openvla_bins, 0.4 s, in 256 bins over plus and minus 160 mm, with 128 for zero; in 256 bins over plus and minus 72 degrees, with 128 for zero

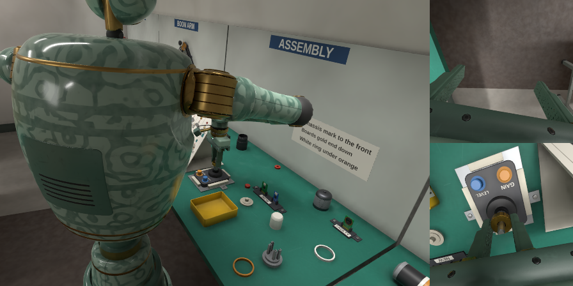R 6 75 1083, -7 90 43, -44 -42 80, 29. L -558 -123 1167, -8 90 44, -98 0 -19, 110. Base. Camera 623, 8 -90 -44

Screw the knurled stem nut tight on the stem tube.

128 128 128 131 86 108 97 128 128 128 128 128 128 255 128 128 128
